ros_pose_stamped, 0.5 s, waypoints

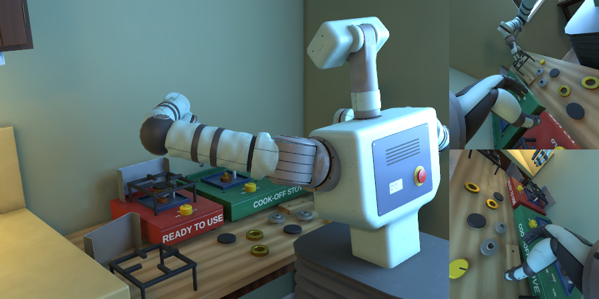R 410 -244 151, 2 2 -100, 71 70 3, 66, tips 13 0 105, 20 78 105, 5 79 105. L 515 111 254, -1 -3 -100, 13 99 -3, 50, tips 13 -8 104, 20 -71 105, 6 -71 106. Base. Camera -661 1021 724, 74 -61 -28, -64 -76 -4
right_pose: {position: {x: 0.4101, y: -0.2442, z: 0.1506}, orientation: {x: 0.384, y: 0.923, z: 0.015, w: 0.004}}
right_gripper: {position: 0.0657}
right_thumb: {thumb_x: 0.0127, thumb_y: 0.0002, thumb_z: 0.1049}
right_index: {index_x: 0.0198, index_y: 0.0784, index_z: 0.1052}
right_middle: {middle_x: 0.0053, middle_y: 0.0786, middle_z: 0.1051}
left_pose: {position: {x: 0.5153, y: 0.1105, z: 0.2538}, orientation: {x: -0.066, y: -0.998, z: 0.016, w: 0.002}}
left_gripper: {position: 0.0502}
left_thumb: {thumb_x: 0.0130, thumb_y: -0.0082, thumb_z: 0.1045}
left_index: {index_x: 0.0200, index_y: -0.0706, index_z: 0.1054}
left_middle: {middle_x: 0.0056, middle_y: -0.0713, middle_z: 0.1055}
base: {forward: 0.0000, left: 0.0000, turn_left: 0.000}

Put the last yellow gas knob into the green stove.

right_pose: {position: {x: 0.3356, y: -0.2358, z: 0.0638}, orientation: {x: 0.241, y: 0.970, z: 0.018, w: 0.006}}
right_gripper: {position: 0.0658}
right_thumb: {thumb_x: 0.0128, thumb_y: 0.0000, thumb_z: 0.1048}
right_index: {index_x: 0.0198, index_y: 0.0791, index_z: 0.1056}
right_middle: {middle_x: 0.0052, middle_y: 0.0786, middle_z: 0.1051}
left_pose: {position: {x: 0.5152, y: 0.1106, z: 0.2536}, orientation: {x: -0.066, y: -0.998, z: 0.016, w: 0.002}}
left_gripper: {position: 0.0501}
left_thumb: {thumb_x: 0.0130, thumb_y: -0.0083, thumb_z: 0.1045}
left_index: {index_x: 0.0199, index_y: -0.0708, index_z: 0.1054}
left_middle: {middle_x: 0.0056, middle_y: -0.0711, middle_z: 0.1055}
base: {forward: 0.0000, left: 0.0001, turn_left: 0.000}
